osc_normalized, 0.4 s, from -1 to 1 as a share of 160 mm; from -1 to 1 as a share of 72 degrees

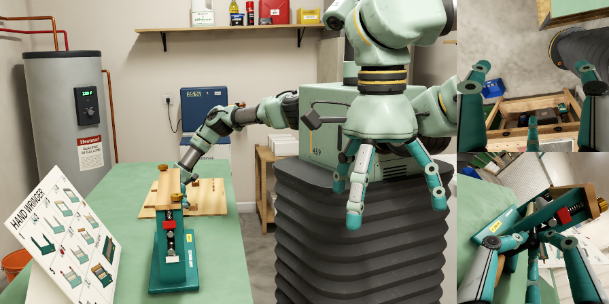R 411 -368 99, 29 96 0, 85 -25 47, 15, tips 0 -17 145, 14 8 146, -12 8 145. L 317 409 337, 0 0 -100, 0 -100 0, 142, tips 0 82 147, 71 -41 147, -71 -41 147. Base. Camera 711 842 539, -37 -90 -22, -92 38 -3

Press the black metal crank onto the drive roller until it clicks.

[0.006, 0.032, -0.001, 0.003, 0.000, 0.005, 0.71, 0.000, -0.002, 0.006, -0.009, 0.004, -0.007, 0.010, 0.010, -0.007, 0.000, 0.000, 0.000, 0.000, 0.000, 0.000, -1.00, 0.000, 0.000, 0.000, 0.000, 0.000, 0.000, 0.000, 0.000, 0.000, 0.000, 0.000, 0.000]
